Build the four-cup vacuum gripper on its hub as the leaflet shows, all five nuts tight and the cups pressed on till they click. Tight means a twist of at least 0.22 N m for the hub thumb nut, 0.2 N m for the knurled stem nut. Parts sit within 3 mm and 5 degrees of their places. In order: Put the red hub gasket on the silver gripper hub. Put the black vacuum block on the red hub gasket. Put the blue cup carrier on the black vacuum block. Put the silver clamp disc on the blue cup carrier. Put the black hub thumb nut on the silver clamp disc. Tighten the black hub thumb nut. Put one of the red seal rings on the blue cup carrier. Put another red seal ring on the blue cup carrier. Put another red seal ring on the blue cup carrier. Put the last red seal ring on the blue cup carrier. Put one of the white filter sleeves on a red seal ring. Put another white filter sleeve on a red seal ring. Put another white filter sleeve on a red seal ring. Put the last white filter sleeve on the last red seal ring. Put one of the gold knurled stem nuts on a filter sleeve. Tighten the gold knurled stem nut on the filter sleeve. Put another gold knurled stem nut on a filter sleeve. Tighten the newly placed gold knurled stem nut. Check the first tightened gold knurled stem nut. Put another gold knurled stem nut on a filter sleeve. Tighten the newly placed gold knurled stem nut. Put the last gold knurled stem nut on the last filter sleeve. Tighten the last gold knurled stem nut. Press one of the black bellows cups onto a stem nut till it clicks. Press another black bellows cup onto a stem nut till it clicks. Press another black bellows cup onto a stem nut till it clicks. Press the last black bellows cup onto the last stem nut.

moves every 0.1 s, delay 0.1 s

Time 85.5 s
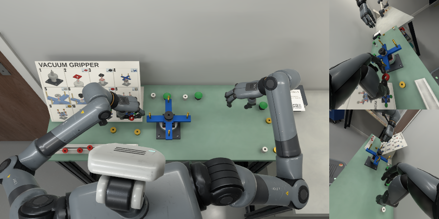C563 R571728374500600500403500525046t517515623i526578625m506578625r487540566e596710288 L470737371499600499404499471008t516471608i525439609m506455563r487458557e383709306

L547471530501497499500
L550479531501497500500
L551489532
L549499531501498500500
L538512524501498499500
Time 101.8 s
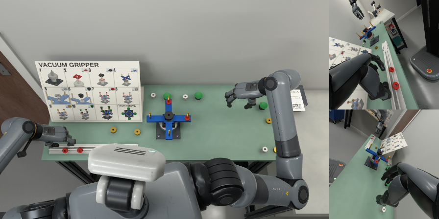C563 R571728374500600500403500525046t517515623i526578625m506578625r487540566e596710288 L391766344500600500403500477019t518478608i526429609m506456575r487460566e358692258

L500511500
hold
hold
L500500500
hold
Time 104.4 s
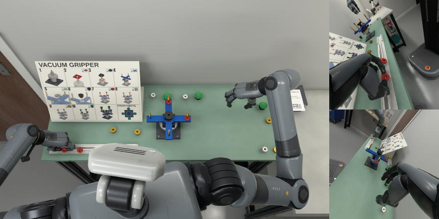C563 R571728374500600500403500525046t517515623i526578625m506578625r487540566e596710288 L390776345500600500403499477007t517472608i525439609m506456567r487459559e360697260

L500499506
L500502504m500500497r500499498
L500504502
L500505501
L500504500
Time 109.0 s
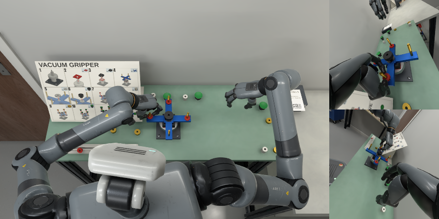C563 R571728374500600500403500525046t517515623i526578625m506578625r487540566e596710288 L484751373503600496414500449008t518472608i525440609m506455563r486457556e391713309

L500506500t500499499i500501499
Lt500501500i500499500
Lt500502500i500499500
Lt500503500i500498500
Lt500503500i500497500
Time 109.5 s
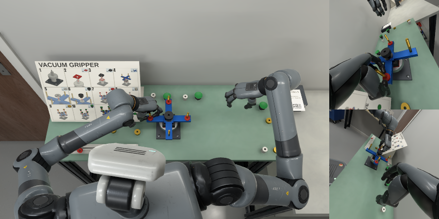C563 R571728374500600500403500525046t517515623i526578625m506578625r487540566e596710288 L484753373503600496414500450010t518474608i525439609m506455563r486457556e391714308

Li501495500m500501503r500501503
Lt500499500m500500506r500502506
Lt500499500m500500506r500503506
Lm500500506r500502506
Lm500500505r500501505
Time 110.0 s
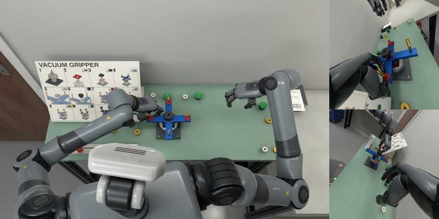C563 R571728374500600500403500525046t517515623i526578625m506578625r487540566e596710288 L484753373503600496414500450013t518474608i526434609m506456570r487460563e391714308

Lm500501505
hold
L500498500
L500488500
L499476500t500502500i500497500
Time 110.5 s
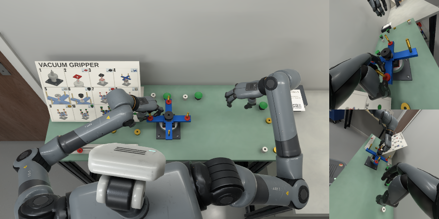C563 R571728374500600500403500525046t517515623i526578625m506578625r487540566e596710288 L484751373503600496414500449013t518474608i526434609m506457575r487460566e391713309

L499467499t500504500i501496500
L496464498
L483470494500501500500
L467481489500503500500
L451493483500505501500
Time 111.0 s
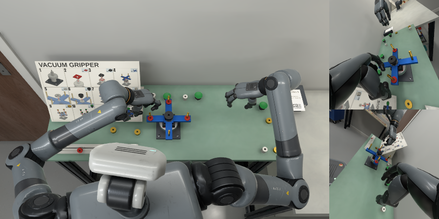C563 R571729374500600500403500525046t517515623i526578625m506578625r487540566e596710288 L477735371503600496413501451019t517478608i526430609m506457575r487460566e384707308

L440503479500506501500
L437510477500506501500
L438514477500507501500
L440518478500508501500
L440522478501508500500
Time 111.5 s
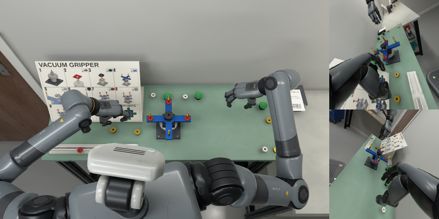C563 R571728374500600500403500525046t517515623i526578625m506578625r487540566e596710288 L444740359501600498408500462019t517478608i526430609m506457575r487460566e365701284

L440525479501507500500
L441528479500507501500
L444532480500507501500
L449536482500506501500
L460539486500504501500
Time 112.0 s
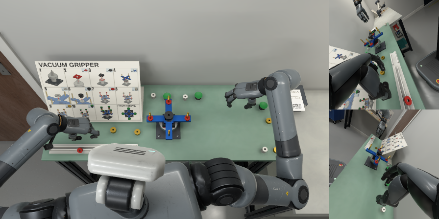C563 R571728374500600500403500525046t517515623i526578625m506578625r487540566e596710288 L414756348500600500403500474019t517478608i526430609m506457575r487460566e358693263

L473538491500503500500
L486531495500502500500
L495521498
L499510500
L501504500
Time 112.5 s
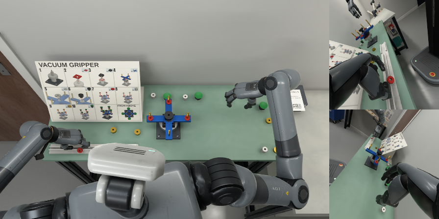C563 R571728374500600500403500525046t517515623i526578625m506578625r487540566e596710288 L406771345501600500403500477019t517478608i526430609m506457575r487460566e359697260

hold
hold
hold
L500508500
L500516499t500497500i500503500
L500516499t500495500i500505500
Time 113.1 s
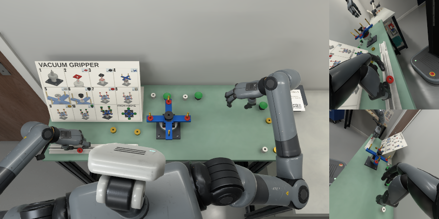C563 R571728374500600500403500525046t517515623i526578625m506578625r487540566e596710288 L407773345500600500403500477019t517478608i526430609m506457575r487460566e360699261

L500512499i500505500
L500507499i500505500
Lt500498500i500505500
Li500505500
Lt500498500i500505500
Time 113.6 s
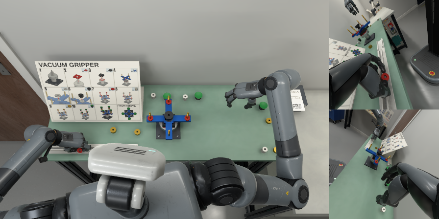C563 R571728374500600500403500525046t517515623i526578625m506578625r487540566e596710288 L407778344500600500403500477009t518473608i525437609m506457575r487460566e361700261

Li500501500
Lt500499499i500502498m500500499
Lt500497498i500504497m500500497r500500497
hold
Lt501495498i500505498m500500497r500500497
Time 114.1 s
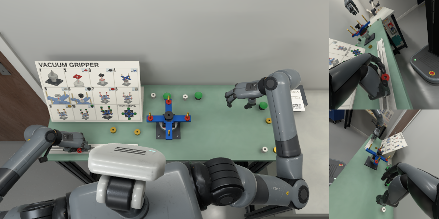C563 R571728374500600500403500525046t517515623i526578625m506578625r487540566e596710288 L406778344500600500403500477008t517472608i525439609m506457573r487460565e361700261

Lm500500497r500500497
L500499501m500500497r500500497
L500497501m500500497r500500497
L500495501
L500494503i500506498m500500497r500499497
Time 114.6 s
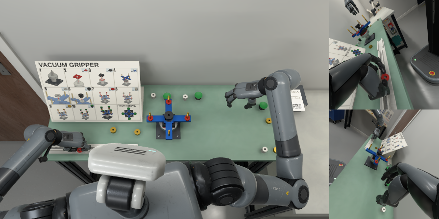C563 R571728374500600500403500525046t517515623i526578625m506578625r487540566e596710288 L407777345500600500403500477007t517472607i525439609m506457569r487460560e361700261

L500496506
L500499506
L500502504m500500497r500499499
L500504502
L500505501
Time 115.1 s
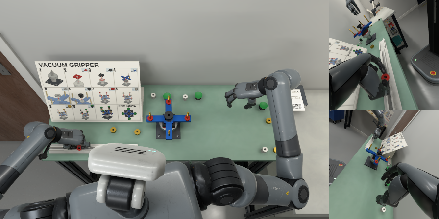C563 R571728374500600500403500525046t517515623i526578625m506578625r487540566e596710288 L406776347500600500403500477007t517472608i525439610m506456565r487458557e361701263

L500504500m500499499r500499499
L500501499
L501489499
L504476500
L518462501
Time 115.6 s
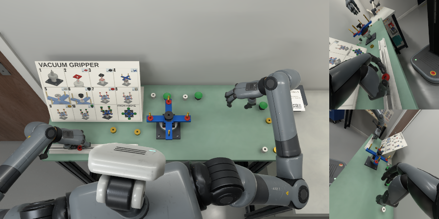C563 R571728374500600500403500525046t517515623i526578625m506578625r487540566e596710288 L407774347500600500403500477007t517471608i525440610m506456563r486457556e360699262

L534455501500501500500e494485507
L548456502e498493515
L555462503500501500500
L560467503
L562472503500501500500
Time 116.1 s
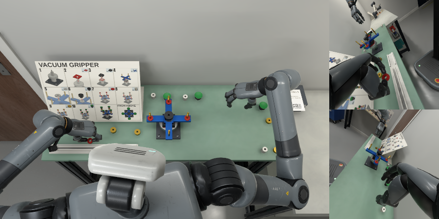C563 R571728374500600500403500525046t517515623i526578625m506578625r487540566e596710288 L429752349500600500402500478007t517471608i525440610m506456563r486457556e360698271

L563475503
L565477503500501499500
L566479503500502499500
L566481503
L566483503
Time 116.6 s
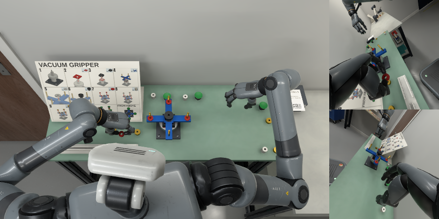C563 R571728374500600500403500525046t517515623i526578625m506578625r487540566e596710288 L464739351499600499402499481007t517471608i525440610m506456563r486457556e374707296

L566485503501501499500
L563488503
L558492503
L545497502500500499500
L530503502
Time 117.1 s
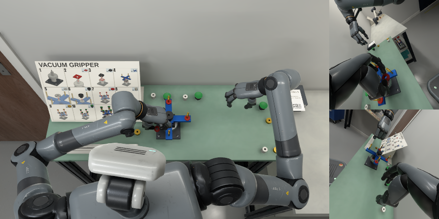C563 R571728374500600500403500525046t517515623i526578625m506578625r487540566e596710288 L498733353499600500402499482007t517471608i525440610m506456563r486457556e396709316

L515509501
L504512501
L499509500
L499504500
hold
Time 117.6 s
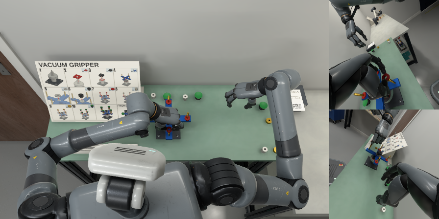C563 R571728374500600500403500525046t517515623i526578625m506578625r487540566e596710288 L504737353500600500402500482007t517471608i525440610m506456563r486457556e399711317

hold
hold
hold
L500504501499500500500
L501508502
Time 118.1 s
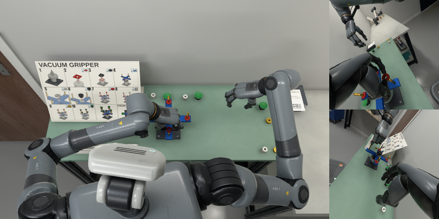C563 R571728374500600500403500525046t517515623i526578625m506578625r487540566e596710288 L504738353500600499402500482007t517471608i525440610m506456563r486457556e399711317

L501509501499500500500
L501508500
hold
L500501500
hold
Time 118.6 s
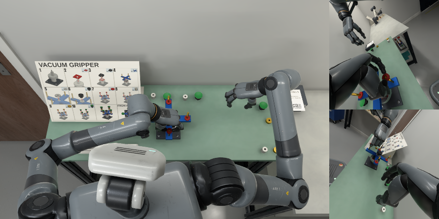C563 R571728374500600500403500525046t517515623i526578625m506578625r487540566e596710288 L505741353500600498402500482007t517471608i525440610m506456563r486457556e400712316

hold
L500508500
L500516500
L500522500
L500524499
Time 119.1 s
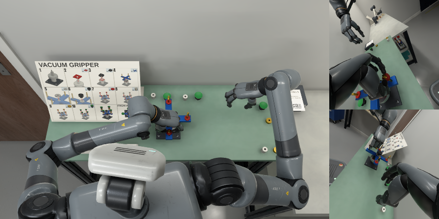C563 R571728374500600500403500525046t517515623i526578625m506578625r487540566e596710288 L505747354500600498402499482007t517471608i525440610m506456563r486457556e400714315

L500519499
L500512499t501498499i500504497
L500506500t501499500i500502499
Lt500501500i500499500
Li500498501
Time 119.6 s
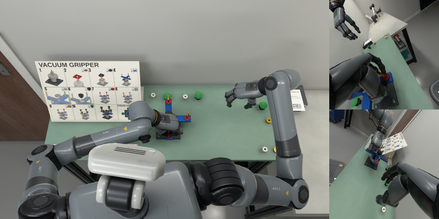C563 R571728374500600500403500525046t517515623i526578625m506578625r487540566e596710288 L505753353500600498402500482008t517472608i525439609m506456563r486457556e400715313

Lt500502500i500497501
L500500500t500503500i500497500
Lt500505501i500497500
Lt500503500i500497500m500500501r500500501
Lt500499500i500497500m500501506r500501505
Li500498499m500502507
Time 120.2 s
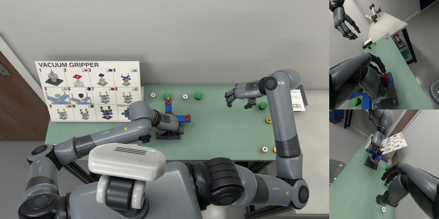C563 R571728374500600500403500525046t517515623i526578625m506578625r487540566e596710288 L505753353500600498402500482015t517477608i526435610m506456564r486457557e400716313

Lm500501507r500501505
Lm500500506r500501505
Lm500499504r500501505
L500498500m500499503
L500489500
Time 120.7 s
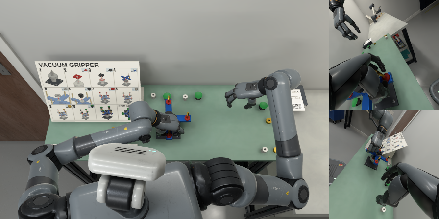C563 R571728374500600500403500525046t517515623i526578625m506578625r487540566e596710288 L505753353500600498402500482013t517474608i526433609m506457574r487459565e400715313

L499477500
L499468500
L497464499
L485468499
L470475499500499500500
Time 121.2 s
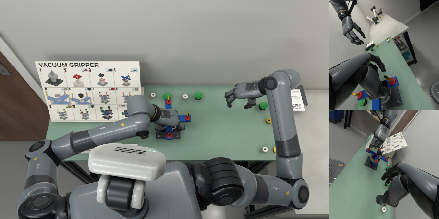C563 R571728374500600500403500525046t517515623i526578625m506578625r487540566e596710288 L504738353500600499402500482013t517474608i526433609m506456575r487459566e398710316

L453481498500498500500
R497500501t500502500i500497500m500497500 L441486497500497500500
R489502507t500505500i499494500m500495500 L436491496500496500500
R480505515500502499500m500495500 L436494496499496501500
R467510525500504500500t500504500m500496500 L436497497499496501500
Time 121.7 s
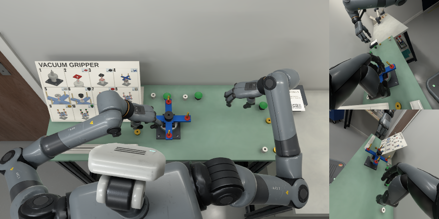C563 R568729376500600500403500526040t517518623i526574625m506575625r487540566e596710291 L475730352501600500403501476013t517474608i526433609m506456575r487459566e375705300

R456514533500505500500t501507499i500496499m500497499 L436498497500496501500
R451518538500507500500t500501500i500499500m500499500 L435499497500496501500e469483452
R449521539501508500500t500504499i500497499m500497499 L435499497499497501500e475482453
R449526537502508500500t500498501i500502500m500500501 L435500497499497500500e479478453
R451531536502508500500 L437500497500496501500
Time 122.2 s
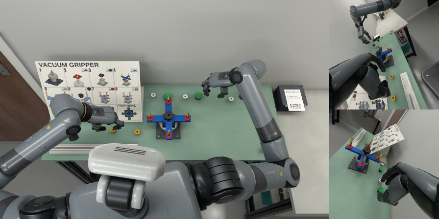C563 R543738394501600499407501537031t517523623i526570624m506571624r487540566e591713308 L441728349500600500405500469013t517474608i526433609m506456575r487459566e360696274

R456538533501508501500t500498501 L443501497500497501500
R462544529501508501500 L452501498
R473548521501506500500 L466501499499499500500
R484547512502504500500 L478500500
R493536505 L489500500
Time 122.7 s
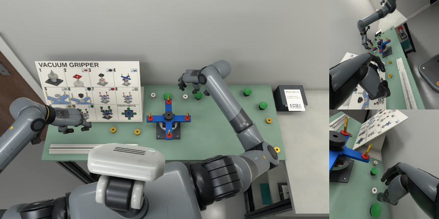C563 R524761408501600499412501548034t517521624i526572624m506572625r487540566e579721318 L415729348501600500406501466013t517474608i526433609m506456575r487459566e356687260

R498524500501501500500
R500512499
R501505500
hold
hold
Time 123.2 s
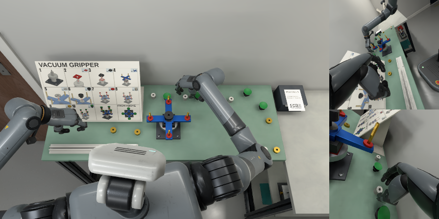C563 R523770409500600500413500549034t517521624i526572624m506572625r487540566e578722317 L414729348500600500406500466013t517474608i526433609m506456575r487459566e356687260

hold
R500508500500500501500
R499517500t500504500i500498500m500496500
R499518500t500506500i500496500m500494500
R500513500t500506500 L500500500
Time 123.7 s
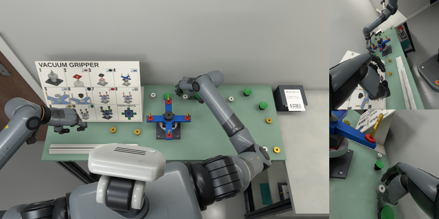C563 R522775409500600500413500549029t517524624i526571624m506569625r487540566e576724317 L414729348500600500406500466013t517474608i526433609m506456575r487459566e356687260

R500507500t500505500i500496500m500494500
Rt500504500i500496500m500494500
Rt500504500i500496500m500494500
R500499500t500504500i500496500m500494499
Rt500505500i500496500m500494499
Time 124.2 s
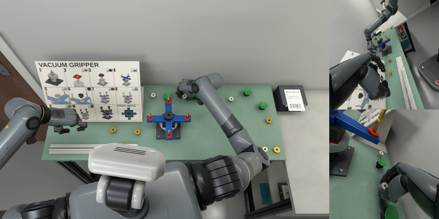C563 R522777409500600500413500549016t517530624i525565625m506560625r487540566e576724317 L414729348500600500406500465013t517474608i526433609m506456575r487459566e356687260

Rt500500499i500495500m500499499
Rt500504499i500499500m500498499
Rt500509497i500498499m500496498r500500499
Rt501514496i500497498m500495498r500500497
Rt501511497
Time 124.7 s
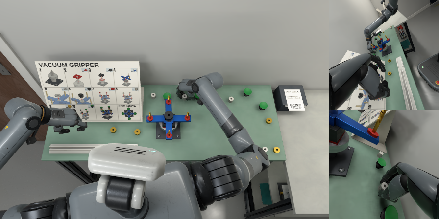C563 R522777409500600500413500549013t517532623i525564625m506559625r487540565e576724317 L414729348500600500406500465013t517474608i526433609m506456575r487459566e356687260

R500498500t501509498r500500497e498503498
R500489500r500500497
R499477499
R496461496500498500500r500500497
R492449492500496500500
